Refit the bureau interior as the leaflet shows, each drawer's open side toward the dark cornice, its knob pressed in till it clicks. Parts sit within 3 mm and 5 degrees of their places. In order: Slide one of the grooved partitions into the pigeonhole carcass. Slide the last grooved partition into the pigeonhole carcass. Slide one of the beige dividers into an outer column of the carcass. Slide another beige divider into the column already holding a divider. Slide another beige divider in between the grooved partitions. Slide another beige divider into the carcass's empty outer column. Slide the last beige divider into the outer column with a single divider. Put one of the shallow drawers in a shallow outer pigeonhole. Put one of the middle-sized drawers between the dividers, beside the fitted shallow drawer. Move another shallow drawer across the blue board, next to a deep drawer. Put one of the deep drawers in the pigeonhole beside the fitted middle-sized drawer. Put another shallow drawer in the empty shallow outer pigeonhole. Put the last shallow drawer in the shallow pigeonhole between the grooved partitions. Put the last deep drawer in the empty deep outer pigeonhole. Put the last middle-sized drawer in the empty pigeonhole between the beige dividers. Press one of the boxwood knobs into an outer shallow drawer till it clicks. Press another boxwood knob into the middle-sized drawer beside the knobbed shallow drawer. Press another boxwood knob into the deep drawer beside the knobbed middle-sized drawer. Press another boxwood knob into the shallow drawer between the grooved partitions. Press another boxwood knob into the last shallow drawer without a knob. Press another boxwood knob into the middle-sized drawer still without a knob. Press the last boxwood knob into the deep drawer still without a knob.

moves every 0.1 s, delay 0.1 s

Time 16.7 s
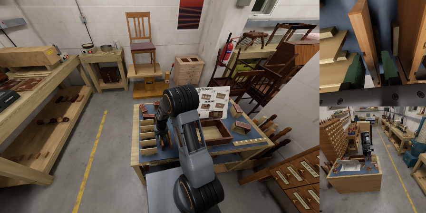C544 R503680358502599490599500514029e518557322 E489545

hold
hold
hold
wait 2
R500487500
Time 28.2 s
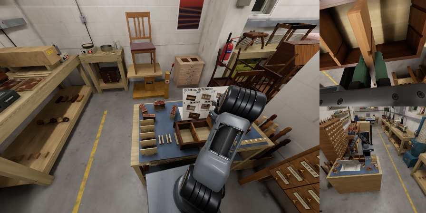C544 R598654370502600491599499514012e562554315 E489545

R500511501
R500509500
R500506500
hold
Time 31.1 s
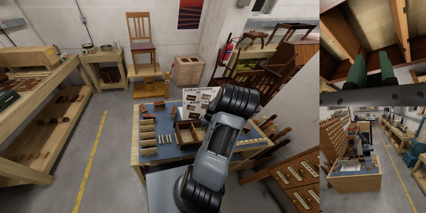C544 R580664364498600492600501490026e556553315 E489545

R449499484500519503500
R449499484499519503500
R449499484499519503500
R450499485499519502500
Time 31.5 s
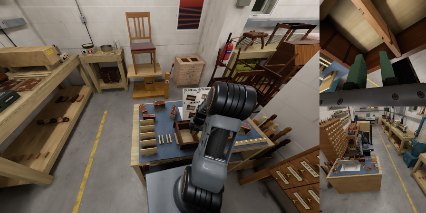C544 R558663358492599493593505463026e547547310 E489545

R450499485498518502500
R449499484498518503500
R449499484498519503500
R450499484498519503500
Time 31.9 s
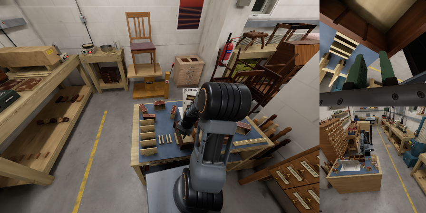C544 R533663350487599494576506436026e536543304 E489545

R450499485498518503500
R450499485497518504500
R449499485497519504500
R450499485497519503500
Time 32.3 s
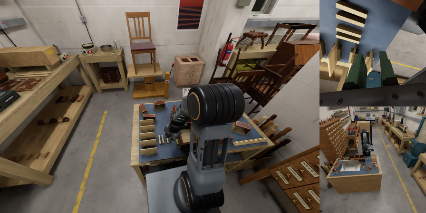C544 R511662343481598495556507417026e529542300 E489545

R450499484497518503500
R450500484496518503500
R451502485496518504500
R453506487496517504500
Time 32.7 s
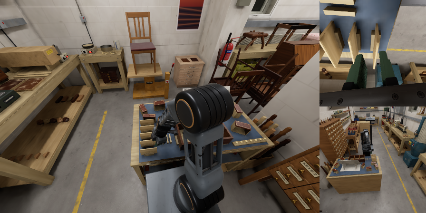C544 R490662337477597496531504405026e521542298 E489545

R464512490497513502500
R476516494498509502500
R489511497
R497504499
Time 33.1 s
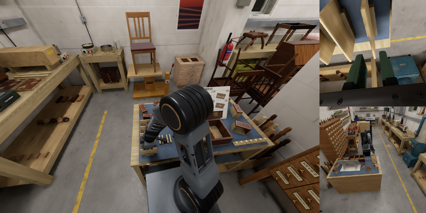C544 R477667333473596497515501401026e515545300 E489545

R500500500500500500500
R500500500
hold
R501502500
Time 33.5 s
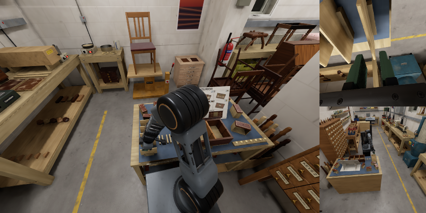C544 R476668332473596497514501401026e514545301 E489545

R505508501
R508516502
R507521502
R505522501
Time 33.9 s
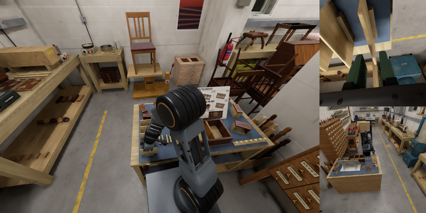C544 R478673333473596497514500401026e512548306 E489545

R502518500
R501512500
R500506500
hold
